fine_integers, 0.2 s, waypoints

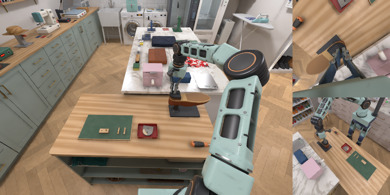R 647 -33 216, 0 0 -100, 42 91 0, 8. Base. Camera 2 136 766, 72 1 -69, 2 -100 0
64715,-3332,21592,6734,30664,-71,782,0,0,0

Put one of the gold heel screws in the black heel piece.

64670,-3257,20269,6733,30666,-63,0,-1,-16,1
